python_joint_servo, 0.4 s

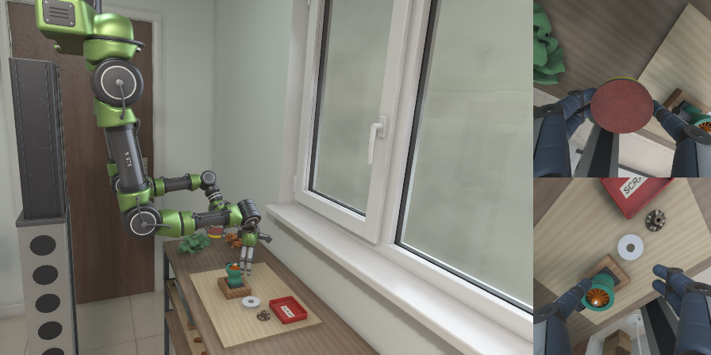R joints -2 2 90 34 -70 121, 519 -151 930, 0 0 -100, -58 -82 0, 84, tips 0 -51 146, 12 50 147, -12 50 147. L joints 0 1 94 37 -79 111, 499 158 942, 0 0 -100, 40 -92 0, 67, tips 0 43 145, 12 -41 147, -12 -41 146. Torso joints 806. Base. Camera 19 -1214 1526, 45 87 -22, 89 -45 6
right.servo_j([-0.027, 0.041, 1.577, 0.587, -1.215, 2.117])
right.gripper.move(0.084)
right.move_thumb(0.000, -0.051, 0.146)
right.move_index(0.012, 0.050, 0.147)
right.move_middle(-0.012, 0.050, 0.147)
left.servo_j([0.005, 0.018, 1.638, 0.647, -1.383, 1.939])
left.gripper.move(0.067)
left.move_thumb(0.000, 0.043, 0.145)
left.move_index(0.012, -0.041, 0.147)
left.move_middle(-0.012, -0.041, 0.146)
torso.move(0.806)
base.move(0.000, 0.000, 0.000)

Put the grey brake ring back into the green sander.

right.servo_j([0.009, 0.041, 1.377, 0.510, -0.888, 2.289])
left.gripper.move(0.052)
left.move_thumb(0.000, 0.025, 0.142)
left.move_index(0.012, -0.028, 0.145)
left.move_middle(-0.012, -0.028, 0.145)
